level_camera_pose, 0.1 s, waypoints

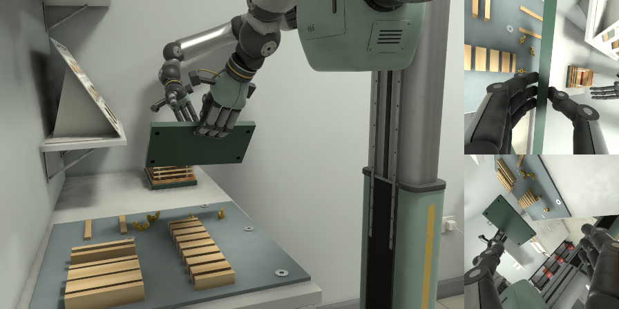R -152 143 1238, 27 54 -80, 32 73 60, 116, tips 0 -68 145, 23 66 146, 0 66 147, -23 67 146. L -61 121 882, -49 76 43, -26 -60 76, 9, tips 0 15 144, 23 -12 147, 0 -12 147, -23 -12 146. Base. Camera 1236, -1 21 98, 100 3 0
R462536560527554420532573560116t500500500i500500500m500500500r500500500 L485530470451576543474440576009t500500500i500500500m500500500r500500500 B500500500

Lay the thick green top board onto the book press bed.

R466534550530537412519588544117r500499500 L487534480444553564483417554000t500476487i500514494m500514494r500513495
